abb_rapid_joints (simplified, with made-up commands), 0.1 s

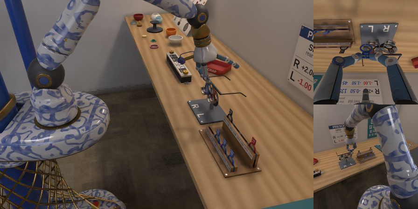R joints -12 32 5 87 -6 46 -53, 614 146 195, 25 4 -97, 29 95 12, 82, tips 0 -18 147, 14 9 147, -96 55 128. Torso joints 538. Camera 438 -776 680, -3 84 -55, 100 2 -2
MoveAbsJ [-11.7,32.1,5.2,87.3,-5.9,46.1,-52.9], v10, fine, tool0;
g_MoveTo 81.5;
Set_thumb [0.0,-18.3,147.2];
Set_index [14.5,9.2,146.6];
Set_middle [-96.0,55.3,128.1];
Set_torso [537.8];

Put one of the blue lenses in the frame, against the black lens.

MoveAbsJ [-18.0,33.4,4.9,84.0,-7.6,47.9,-46.6], v400, fine, tool0;
g_MoveTo 66.8;
Set_thumb [0.0,-11.9,145.2];
Set_index [8.2,-0.1,141.9];
Set_middle [-97.2,56.1,126.9];
